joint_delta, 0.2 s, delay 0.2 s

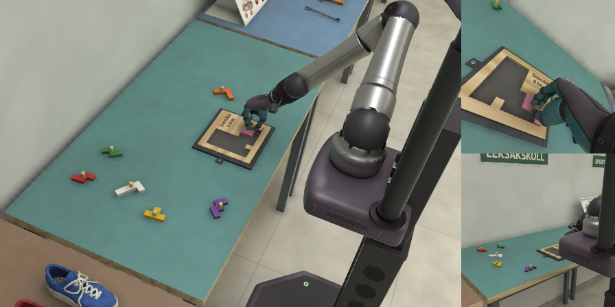R joints 86 64 47 119 -143 15 80, 412 -230 35, -1 2 -100, 100 -9 -2, 6, tips 15 36 124, 24 57 126, 6 57 125, -10 40 63, -22 39 57. Torso joints 799. Base. Camera 37 1152 1256, 22 -69 -69, -91 -39 11

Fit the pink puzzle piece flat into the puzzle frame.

R506496508503525500476507t500496500i500504500m500504500r500500500l500500501 B500500500
